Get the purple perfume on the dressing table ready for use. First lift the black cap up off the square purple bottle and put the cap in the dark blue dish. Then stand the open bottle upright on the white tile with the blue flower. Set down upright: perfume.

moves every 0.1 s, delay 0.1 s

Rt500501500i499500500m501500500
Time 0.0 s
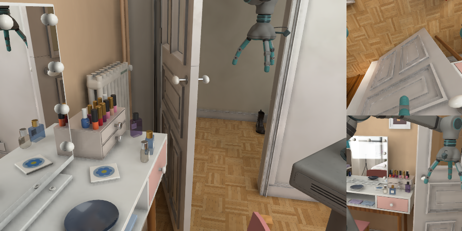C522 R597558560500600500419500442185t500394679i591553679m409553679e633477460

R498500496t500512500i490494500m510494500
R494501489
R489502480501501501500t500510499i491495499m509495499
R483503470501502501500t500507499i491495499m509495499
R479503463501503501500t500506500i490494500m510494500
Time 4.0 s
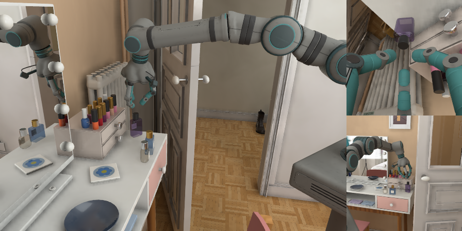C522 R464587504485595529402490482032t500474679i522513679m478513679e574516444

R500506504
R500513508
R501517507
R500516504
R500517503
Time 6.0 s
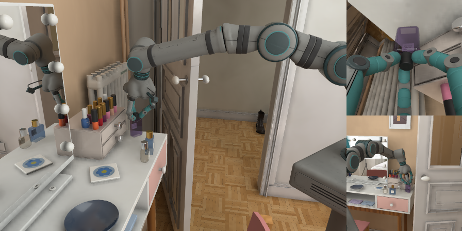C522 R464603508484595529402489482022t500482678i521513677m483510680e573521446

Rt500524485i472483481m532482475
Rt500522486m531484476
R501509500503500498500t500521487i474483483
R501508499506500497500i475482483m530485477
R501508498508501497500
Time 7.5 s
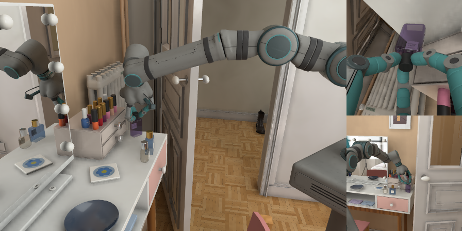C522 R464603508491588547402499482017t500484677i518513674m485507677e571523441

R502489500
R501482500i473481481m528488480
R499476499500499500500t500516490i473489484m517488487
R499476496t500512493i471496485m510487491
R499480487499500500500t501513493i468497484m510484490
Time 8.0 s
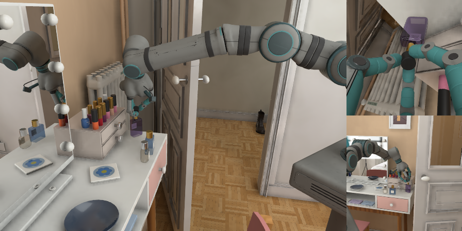C522 R464594507491588547402500481018t500486676i527504677m493513675e572521441

R498487476498500500500t501516491i466494481m515482487
R496495464497499500500t501519489i466488479m521483483
R496502456497498501500t501521487i469483478m526485481
R496506452497498501500t501521487i472480478m529490480
R495506450496498501500t501520487i474477478m530493480
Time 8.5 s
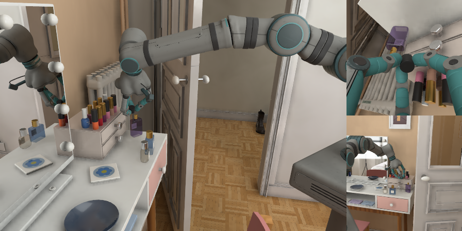C522 R463591489489590543402498479016t500485676i517516676m485504676e574515435

R495507449495498501500
R495506450495497501500t501520487i474476477m529493481
R495505450494497501500t501520487i475477478m529494481
R495505450494497501500
R495506450494498501500t501520488i475477479m529494482
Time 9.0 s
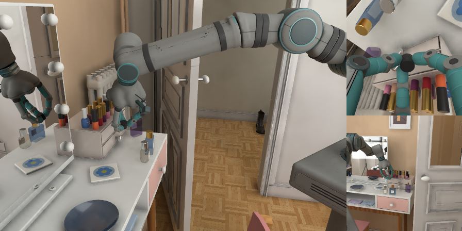C522 R460594461486593534403494475016t500485676i519515677m486505676e576512425

R495505450495498501500
R495505450495497501500t501517490i474480480m524493485
R495505449494497501500t501512494i477487486m516494491
R495506450494497501500t502513493i473489484m515492490
R495505450494497501500t502512494i471490483m513492492
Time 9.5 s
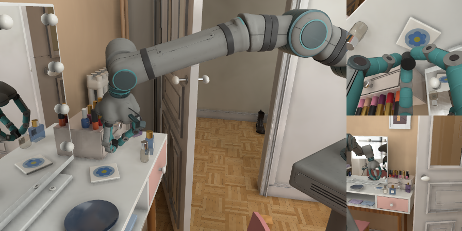C522 R457597432483595524405490471017t500486676i525508677m490510676e576513416

R495506450495497501500t502512493i470490482
R495505450495497501500t502512493
R495506450495498501500t502512493
R495506450495498501500t502512493
R495509450495498501500t502512493i473486482
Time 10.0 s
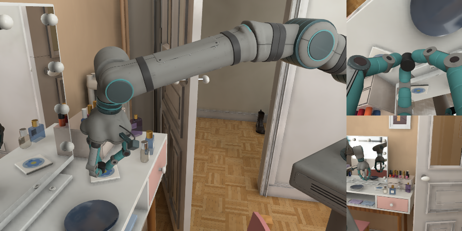C522 R455601403480597515406486468017t500485677i522512677m487509677e575517406

R495514454496498501500t502514492i470484479m519492488
R496524463496498501500t502513492i471485480m517493489
R497532474496498501500t502512493i472486481m516494490
R499531486t503514492i470484479m519493488
R499525494t503513492i471484480m518494489
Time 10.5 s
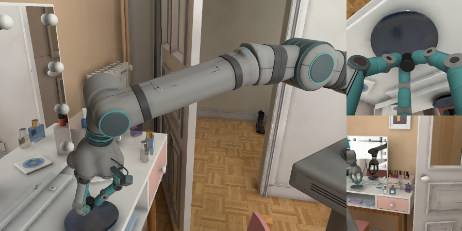C522 R453613383479597508408483466017t500485677i521513676m486508678e573528398

R499519499t503511494i473485482m516495491
R500513500t503511494
Rt503511494i473485481
Rt503511493
R500500501t503511493i473484481
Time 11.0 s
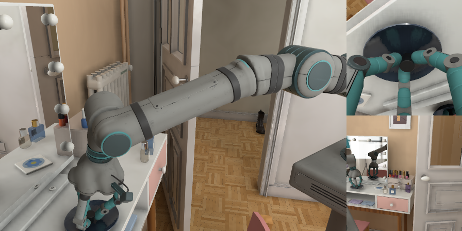C522 R453621382478597507408482466017t500485677i520513676m486508678e572531397

Rt503512493m517496491
R500500500t503512494
Rt503512494
Rt503512494m517497491
R500499500t503512493
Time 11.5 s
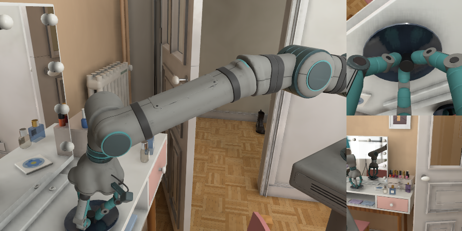C522 R453621382478597507408482465017t500484677i520512676m486508678e572531397

Rt503512493
Rt503512493
Rt503512494i473484481
Rt503512494
Rt501506497i485491492m509499496
R500499500t500500499i499500500m501500500
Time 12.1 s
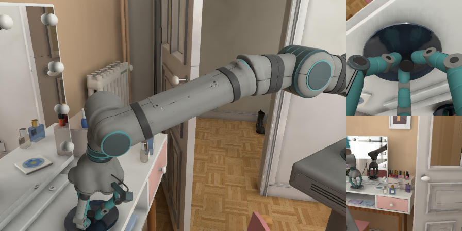C522 R453621382478597507408482465017t500484677i520512676m486508678e572531397

R500497500t500498500i501501500m498501500
R500496500t500496500i503502500m497502500
R500493500t500499500i500500499m499501500
R500487500t500498500i501501500m498501500
R501477501t500486501i511506501m487508500
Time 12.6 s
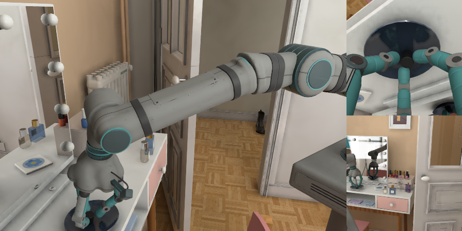C522 R453618382478597507408482465024t500481677i523514676m483509678e572531397

R501467504499501500500t500485502i510505502
R501464512499503500500t500488501i505502502m490507501
R502470524499504500500m495503501
R503480536499504501500t500498500
R505488546499505501500
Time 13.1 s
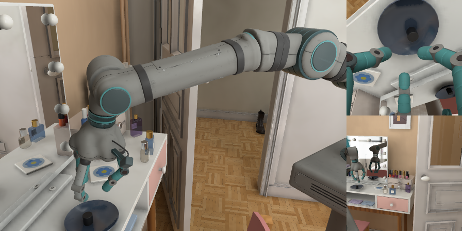C522 R453602390478597506407481470051t500465679i531518679m470518679e574522400

R505493551499506501500
R505495552499507501500i501500500
R505495551498507501500
R505495551498507501500
R505494551499507501500
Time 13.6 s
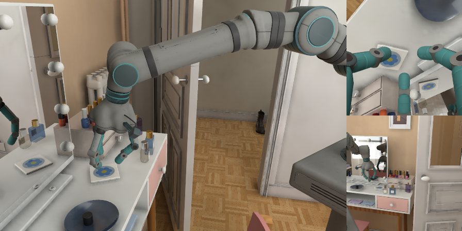C522 R456599418476597506404478482051t500465679i531518679m469518679e578511413

R505495551499508500500
R505495552498508501500
R505495552498508501500
R505494551499508501500
R505495551499508501500
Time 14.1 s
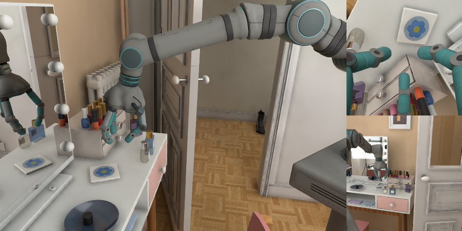C522 R458596447475597506403476497051t500465679i531518679m469518679e579507425

R505495551498507501500
R505495551498507501500
R505495551499507501500
R504495551499507501500
R504495551499507501500
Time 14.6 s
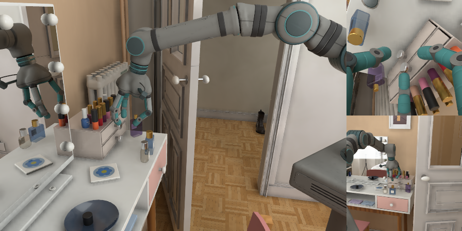C522 R460593475474596506404474512051t500465679i531518679m469518679e579508437

R505495552499506501500
R505498549499505501500
R504502545499504501500
R503506535500503501500
R502510521500502501500
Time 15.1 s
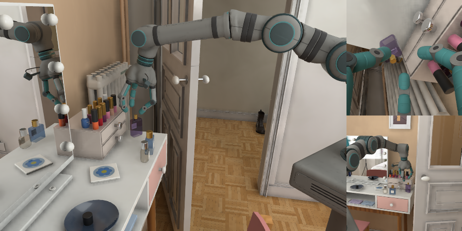C522 R462593502473596506406473522051t500465679i531518679m469518679e577515449

R501509509
R500505503
hold
hold
hold
R500505500
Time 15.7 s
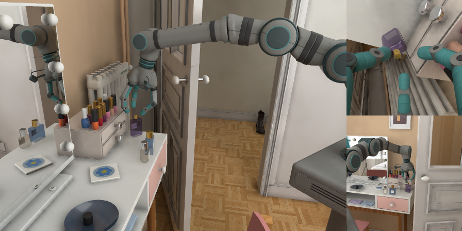C522 R462596506473596506407472523051t500465679i531518679m469518679e576518452

R500511501
R501516501
R500518501
R500521500
R500522500
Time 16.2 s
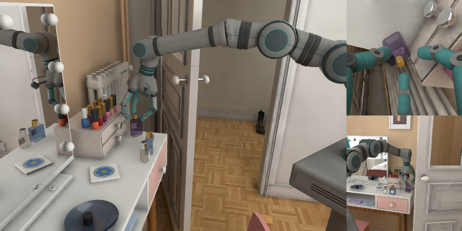C522 R462603507473596506407472523051t500465679i531518679m469518679e575520452

R500517500t500505499i494497498m506496498
R500512500t500504500i496498500m504498500
R500506500t500504500m504498500
R500503500t500504501i498499501m503499501
R500500500t500504500i496498500m503498500
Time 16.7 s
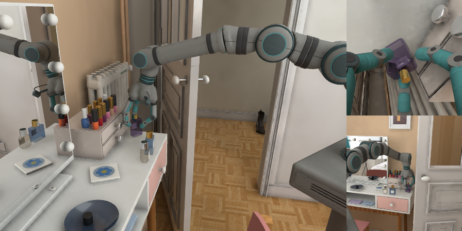C522 R462611507473596506407472523042t500469679i527516679m474515678e574523453

Rt500505500i496498500m504498500
Rt500499500i496498500m504497500
Ri496498500m499500500
Rt500506498i495497498m506496497
Rt500517493i483490490m519489490
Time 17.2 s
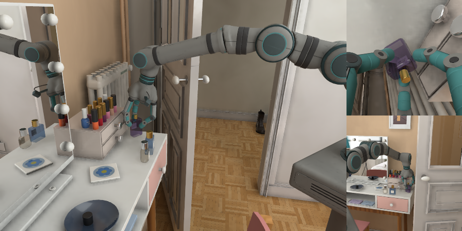C522 R462611507473596506407472523036t500471679i523513679m476514679e574523453

R501497500t500521490i477487485m525486485
R500492500
R500486500i480489488m522485486
R500481500i482491490
R500479500t500519491i481491489m523484485
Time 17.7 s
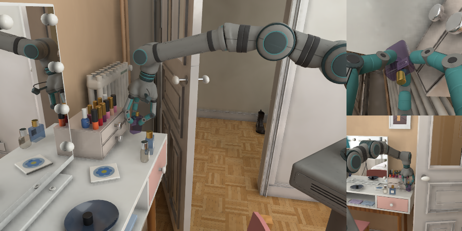C522 R463607506473596506407472523028t500475678i519510676m479514678e575521453

R500482500t500521488i478489486m527482481
R500489500t500524487i475487484m529480479
R500496500t500525486i474487482m531479477
Ri474487483
hold
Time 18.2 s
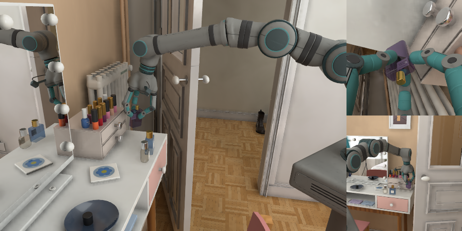C522 R462601506473596506407472523027t500476678i518510676m479514678e576519452

R500498500
R500491499
R500483497500500499500
R500474492500499499500
R502472484500498499500
R502478473500498498500i474488484m530478477
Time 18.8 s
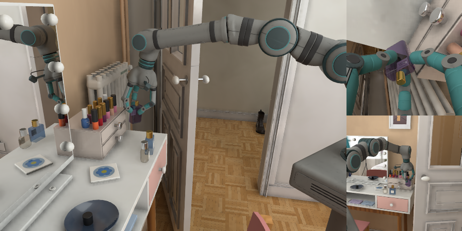C522 R463594505474596506406473522027t500476678i518510676m479514678e576518451

R503491464500498498500
R502501458500497498500
R500503458499497498500
R498507457499497497500
R495506457500497498500
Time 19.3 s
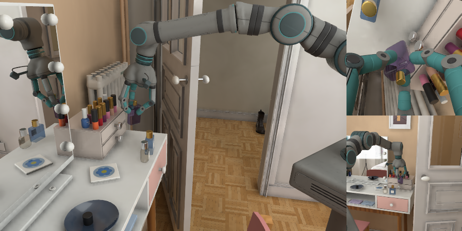C522 R464590485476597504405476518027t500476678i518511676m478513678e579509442

R492506457499497498500
R490506459499497498500i475489484m531478476
R488507460499497498500
R486507460499497498500
R483507460500497498500
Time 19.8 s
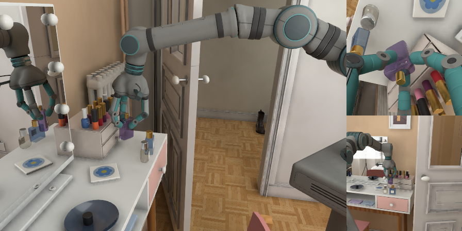C522 R459594461480598503403480513027t500476678i518511676m478513678e576511433

R481506462500498498500
R482506467499498499500
R482506471499498499500
R484507474i476489485m531477476
R488512481500499499500
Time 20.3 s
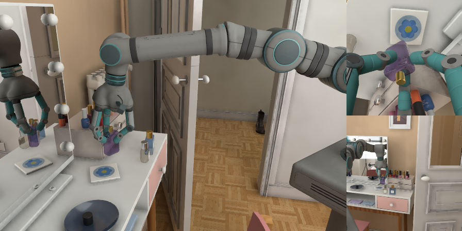C522 R450597441484599501402483508027t500476678i518511676m478513678e568526425

R490514486500498500500
R493517490
R495516494
R498515498
R500511499i477490486m531477475
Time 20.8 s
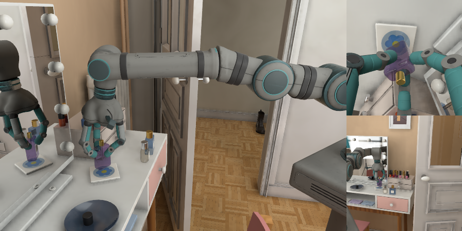C522 R445606434484599501401484507027t500476678i518511676m478513678e563542422

R500505500
hold
hold
R500500500t499521489i481492490m526481482
Rt500508496i493497496m510492494
R500499500t500499500i501500500m499500500
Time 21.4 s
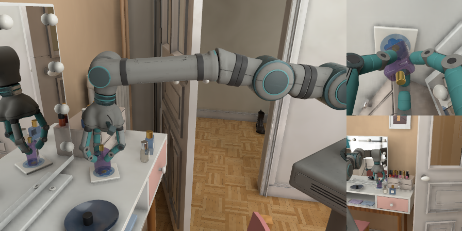C522 R445609433484599501401484507027t500476678i518511676m478513678e563541421

R500498500t500497500i502501500m498501500
R500497500t500496500i504502500m497502500
R500495500t500488500i513507501m490505500
R500491500500500501500t500488500m490505500
R501486500500500503500t500493501i509505502m493503501
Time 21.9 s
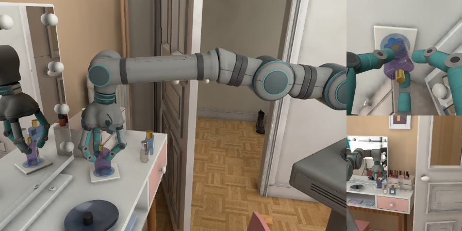C522 R445608433484599501402484506041t500469678i524514677m473516678e563541421

R501476500500500505500m498501500
R502468500500500505500i502501501
R505465500501500505500
R510465499501500505500
R517468499500500504500
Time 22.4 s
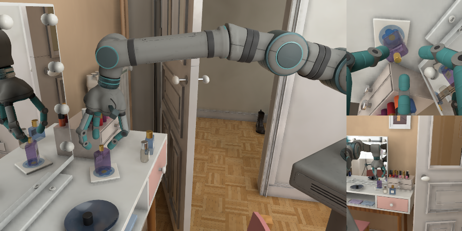C522 R446594434476597501403476506057t500462679i533519679m467519678e570523422

R525474499
R530479499
R531482498
R529485498
R522489499
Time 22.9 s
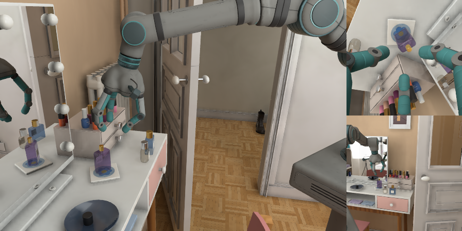C522 R459580433472596501404472506057t500462679i533519679m467519678e585500422

R515493500
R507497500
hold
hold
hold
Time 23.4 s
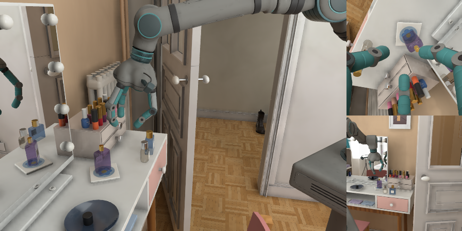C522 R467577433472596501404472506057t500462679i533519679m467519678e592494422

hold
hold
hold
hold
hold
